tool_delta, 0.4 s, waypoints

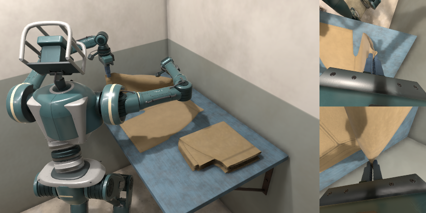R 63 799 1505, 26 78 57, -45 -42 79, 5. L -323 671 1346, 1 100 -1, -49 1 87, 3. Base. Camera 917, -3 56 83, 100 5 0

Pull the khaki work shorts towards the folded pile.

R496485493495500503501 L499472490500500500497 B500500500
